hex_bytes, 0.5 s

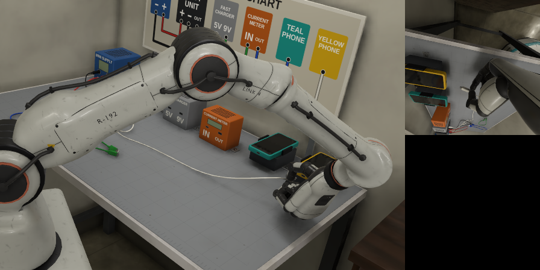R 295 605 1041, -43 19 88, -5 97 -23, 0, tips 24 54 155, 27 74 157, 10 64 90, -14 61 80, -31 59 73. Base. Camera 674, 6 44 90, 99 -14 0

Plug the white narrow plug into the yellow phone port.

94584F8BF80A7D37D4FFF7FE81D7F38057E77EE8008008008008008007F980D7F2800800800
